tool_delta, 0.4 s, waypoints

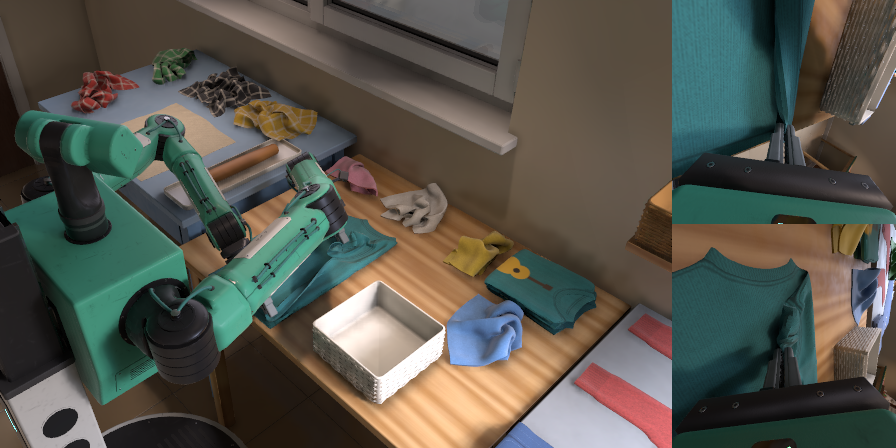R 16 1087 1305, 48 71 -51, 49 -71 -51, 3. L -152 1087 1048, 48 71 -52, 49 -70 -52, 3. Base. Camera 1114, 0 62 78, 100 0 0

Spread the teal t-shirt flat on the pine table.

R500495484500500500523 L500497487500500500523 B500500500
